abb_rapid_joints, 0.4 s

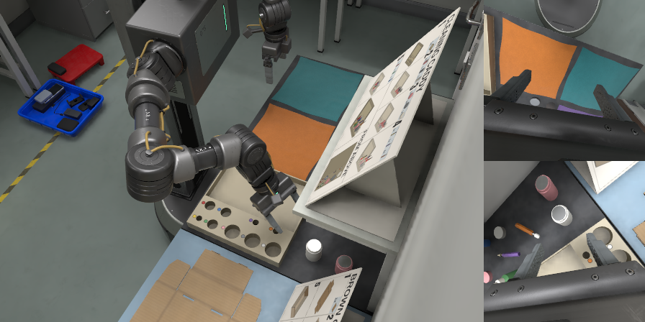R joints 114 61 -123 125 -63 -26 0, 518 -409 123, 50 -9 -86, -47 -86 -19, 75. L joints 118 4 -89 134 -72 22 -136, 315 40 214, 0 0 -100, 0 100 0, 110. Torso joints 687. Base. Camera 735 -1026 1253, -29 53 -80, 92 39 -8
T_ROB_R: MoveAbsJ [114.2,61.2,-123.2,124.9,-63.1,-26.3,-0.3], vmax, fine, tool0;
T_ROB_R: g_MoveTo 74.8;
T_ROB_L: MoveAbsJ [118.2,4.4,-89.3,134.2,-71.6,21.8,-136.4], vmax, fine, tool0;
T_ROB_L: g_MoveTo 110.0;
Set_torso [686.6];
Set_base [0.0,0.0,0.0];

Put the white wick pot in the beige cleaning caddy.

T_ROB_R: MoveAbsJ [113.4,63.4,-124.4,122.5,-57.2,-28.1,-23.1], vmax, fine, tool0;
T_ROB_R: g_MoveTo 70.3;
T_ROB_L: MoveAbsJ [118.2,4.4,-89.2,134.1,-71.6,21.9,-136.4], vmax, fine, tool0;
